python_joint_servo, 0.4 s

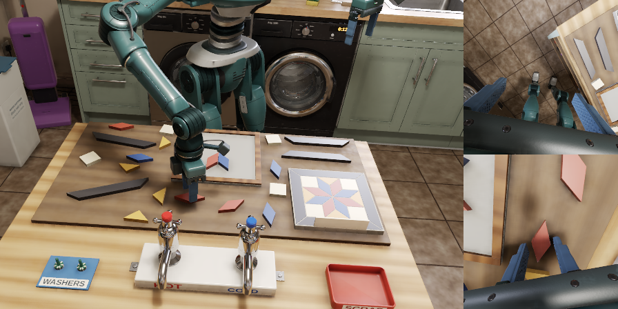R joints 52 73 -81 78 -95 60 -64, 396 -517 843, 0 0 -100, 93 -36 0, 41. L joints 97 42 -89 111 97 -94 69, 416 148 1110, 0 0 -100, 0 -100 0, 110. Torso joints 490. Base. Camera 981 -984 1546, -54 57 -61, 69 72 5
right.servo_j([0.902, 1.283, -1.420, 1.363, -1.658, 1.055, -1.117])
right.gripper.move(0.041)
left.servo_j([1.701, 0.732, -1.553, 1.936, 1.699, -1.633, 1.209])
left.gripper.move(0.110)
torso.move(0.490)
base.move(0.000, 0.000, 0.000)

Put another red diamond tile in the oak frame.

right.servo_j([0.887, 1.255, -1.426, 1.340, -1.666, 1.033, -1.110])
